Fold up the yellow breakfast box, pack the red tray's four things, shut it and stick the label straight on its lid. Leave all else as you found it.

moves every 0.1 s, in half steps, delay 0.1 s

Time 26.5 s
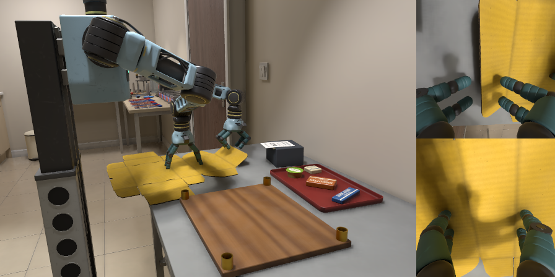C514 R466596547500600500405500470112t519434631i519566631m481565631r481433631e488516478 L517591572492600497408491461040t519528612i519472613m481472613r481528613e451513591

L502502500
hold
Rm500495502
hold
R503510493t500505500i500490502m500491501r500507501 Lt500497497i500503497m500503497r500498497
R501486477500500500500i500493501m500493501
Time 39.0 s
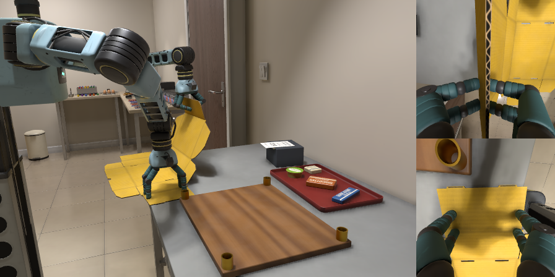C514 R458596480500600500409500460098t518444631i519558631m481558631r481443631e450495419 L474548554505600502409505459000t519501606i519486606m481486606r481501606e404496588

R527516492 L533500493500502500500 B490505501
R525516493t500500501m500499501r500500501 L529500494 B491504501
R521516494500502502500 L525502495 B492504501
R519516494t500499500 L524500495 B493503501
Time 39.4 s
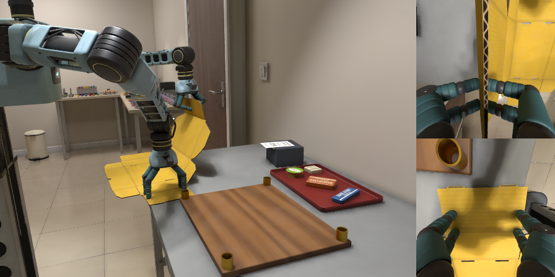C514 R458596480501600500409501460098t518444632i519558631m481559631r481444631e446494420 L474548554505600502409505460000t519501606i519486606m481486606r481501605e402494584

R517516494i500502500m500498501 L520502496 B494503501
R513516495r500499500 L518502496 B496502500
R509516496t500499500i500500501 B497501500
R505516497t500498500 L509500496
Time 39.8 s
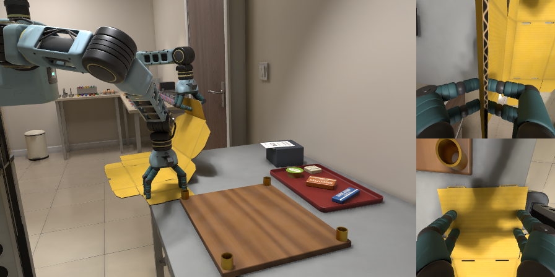C514 R458596480501600501408501460100t518444631i519560631m481559631r481444632e444495420 L474548554505600502409505460000t519501606i519486606m481486606r481501605e401494581

Ri500499501m500497501
Ri500498500r500498499
Ri500497500m500496501
Ri500496500
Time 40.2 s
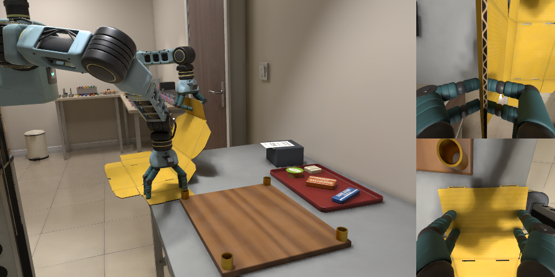C514 R458596480501600501408501460101t518443631i519560630m481559631r481443631e444495420 L475548554505600502409505460000t519501607i519486606m481486606r481501605e401494581

Rt501499499m500495501
Ri500496501r500498500
Ri500496502m500494502
Ri500495502
Rm500494502
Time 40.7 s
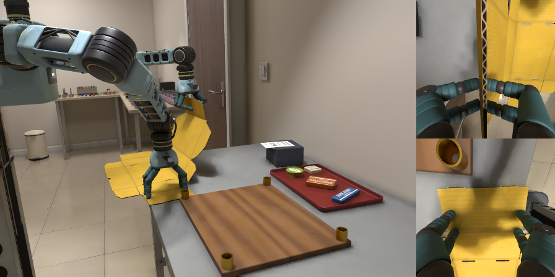C514 R458596480500600501408500460101t519442630i519559631m481559631r481443631e444495420 L475548554505600502409505460000t519501607i519486606m481486606r481501605e401494581

Ri500494501m500493501 Lt500498498
hold
Rt500500501
Rt500501501i500494502m500493502
R504514497
R502504500500500500500i500493502
R500512498
R500516498t499502501
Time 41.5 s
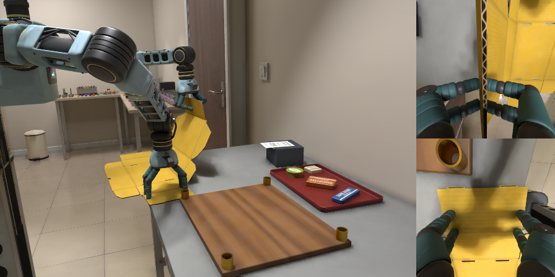C514 R458596480500600500408500460101t519442631i519559631m481558631r481442631e444495420 L475548554505600502409505460000t519501606i519486606m481486606r481501605e401494581

R500518498m500492502 L500500498
Ri500492502
Rr500500501
Rt499503501
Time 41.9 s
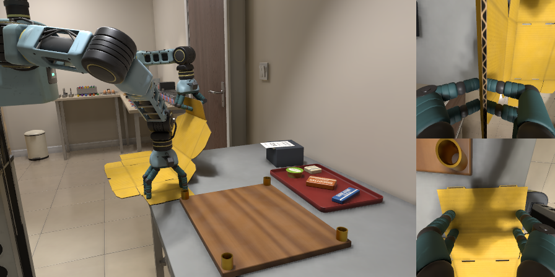C514 R458596480500600500408500460101t519441631i519558631m481558631r481442631e444495420 L475548554505600502409505460000t519501606i519486606m481486606r481501605e401494581

hold
Rr500501500
Rt500504500i500492502 L495498497500500500500t500499499i500503498m500502499r500497498
L483494489500498500500t500499500i500501500m500501500r500499500
Ri500491502m500492502r500501500 L470486482500496500500t500502500i500498500m500498500r500502500
L459482478t500504500i500496500m500496500r500504500
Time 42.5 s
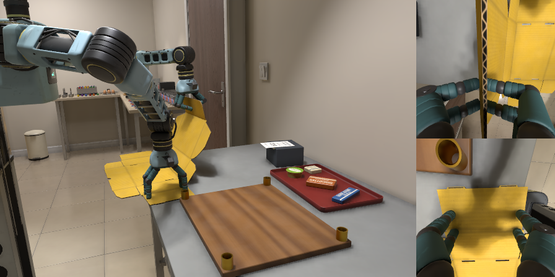C514 R458596480500600500408500460100t518442631i519559631m481558631r481442631e444495420 L474547554505600502409505459000t519501607i519485607m481486606r481501606e401494582

Rt500504501m500491502 L452478475t500511501i500492501m500492501r500512501
L441474471499498504500t500519501i500487505m500487505r500519502
Ri500490502r500502501 L432472467497500507500t500517502i500486506m500486506r500516503
L416470460496500511500i500488505m500488506r500511502
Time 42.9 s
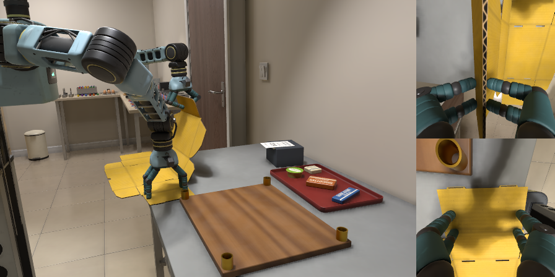C514 R458596480500600500408500460100t518442630i519558631m481558631r481442631e444495420 L466544550505600502409505458024t519516608i519475610m481475609r481515607e398494588

Rt500504502 L403472454495500513500i500491503m500491504e480498533
L394478450493500516500i500493502
Rt500505502m500491502 L390488449493500516500
Ri500489502 L389496447493500516500
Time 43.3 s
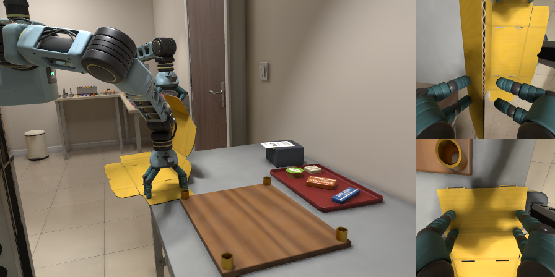C514 R458596480500600500408500460100t518442631i519558631m481558631r481442631e444495420 L451539543499600499409499458036t519522609i519470614m481469614r481522609e394494593

Rm500490502r500503501 L389506447495500515500i500496499m500496499
L391516447i500497499m500497499
L391524447m500498499
Rt500506501 L394534448i500497499m500498499e484524513
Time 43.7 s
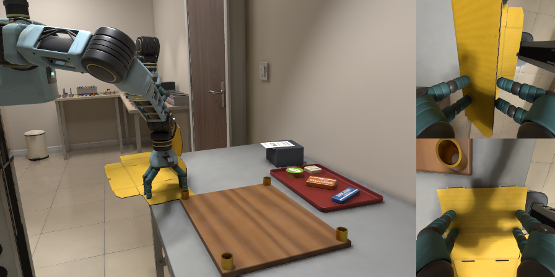C514 R458596480500600500408500460100t518442631i519558631m481558631r481442631e444495420 L434540535494600497410493458036t519522609i519470614m481470614r481522609e392498596

L396542450i500497499m500498499e486526511
L398550451498500502500m500498498e487528507
Ri500489502 L403558452i500499498m500499498
Rr500504500 L407566456i500502497m500502497
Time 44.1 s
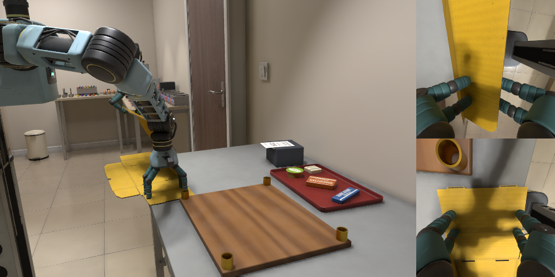C514 R458596480500600500408500460099t518442631i519558631m481558631r481442631e444495420 L418546527493600497410493458035t519523609i519471613m481471613r481522609e390502597

L412572457i500503497m500503497
L416578460
L421584461i500503498m500503498
Rm500489502r500503501 L425590464i500501500m500501500
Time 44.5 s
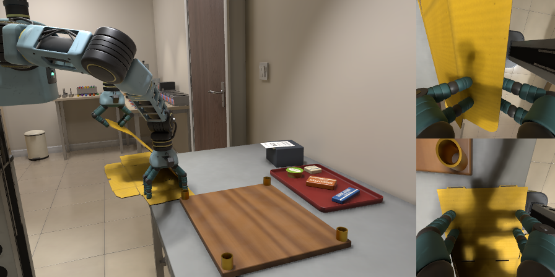C514 R458596480500600500408500460099t518442631i519558631m481558631r481443631e444495420 L405557521493600497410492458033t519523609i519474610m481474610r481523609e388509595

Rt500506501i500488502 L432596467t500496498i500505498m500505498r500494497
L439602470t500493496i500509496m500509496r500490494
L443606473t500493496i500511495m500510496r500489494
Rt501506502 L451612477t500495498i500509496m500507497r500492496e482550481
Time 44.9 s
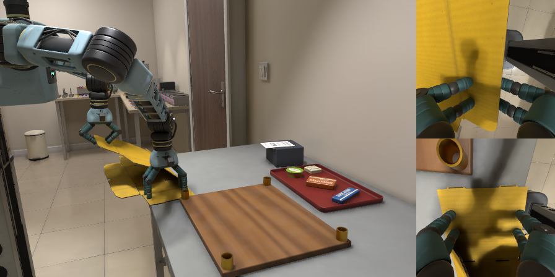C514 R458596480500600500409500459099t518443631i519557631m481558631r481443631e444495420 L395572516493600497410492458026t519519607i519477608m481478608r481519608e386517592

Ri500489503 L458602482t500497500i500504499m500502500r500496499
L469572490t500499500i500500501m500499501r500498499
Rr500501501 L481540496i500499502m500498502
Rm500491502r500500501 Lt500500499i500499503m500498503r500498497
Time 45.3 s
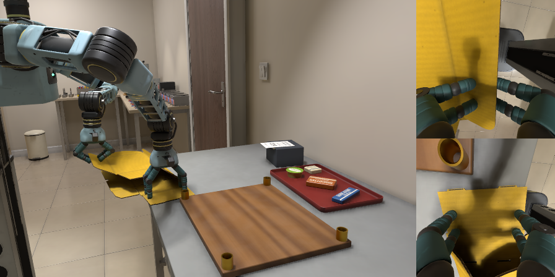C514 R458596480500600500409500459096t518444631i519556631m481556631r481445631e444495420 L390586513493600497410493458024t519518609i519478606m481479607r481518610e384523590

Rt501504501i500491502m500492502 Li500501501m500500501r500498499
Rr500500501 Lt500505502i500499502m500498502r500506502
Rt500504501i500492502m500493502 Lr500506502
Ri500493502m500494502 Lt500504501
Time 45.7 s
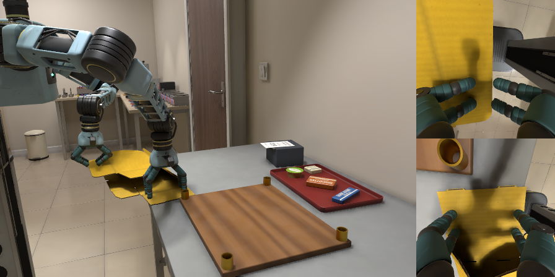C514 R458596480500600500409500459095t519444632i519555632m481555632r481444632e444495420 L388587514492600497410492458025t519520608i519478608m481478608r481519609e384523590

Rt500503501 Li500499501
Ri500494501m500495501 Li500499501
Rr500499500 Lm500498501r500501500
Ri500495501m500496501
Rt500502500r500499499 Li500499500
Rm500497501
Rt500501500i500496501 Li500499500
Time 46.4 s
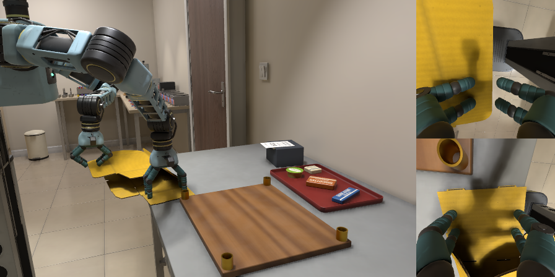C514 R458596480500600500409500459095t519444631i519555632m481555632r481444632e444495420 L388587514492600497410492458029t519522609i519478609m481477609r481523609e384523590

Rm500498500r500498499 L504502499
L506504499
Ri500497500m500498500 Li500501500
Rt500500501i500497501m500499501r500499500 Lm500499500
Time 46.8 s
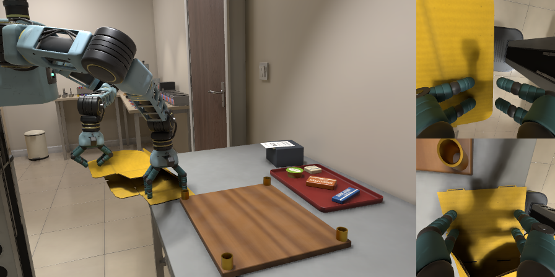C514 R458596480500600500409500459095t519444631i519556631m481555631r481442631e444495421 L389587514492600497410492458029t519522609i519477609m481477609r481523609e384523590

L502502500
Rt500499500i500498501m500499501
Rr500501501
Rm500500501r500501500 Li500499500
Rt500498500i500499500m500500501
Rm500501500r500501500
hold
Rt501497499
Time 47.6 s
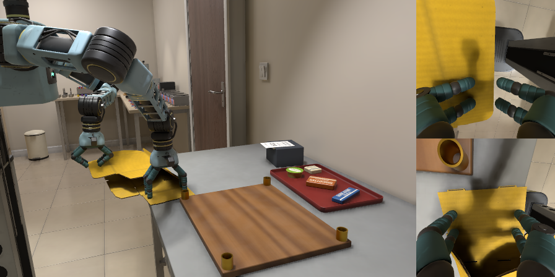C514 R458596480500600500408500460095t518444632i519556631m481556631r481442631e444495420 L389587514492600497410492458029t519522609i519477609m481477609r481523609e384523590

Ri500499500 Lm500500501
Ri500500501m500501500
Rt500497500
Rm500502500
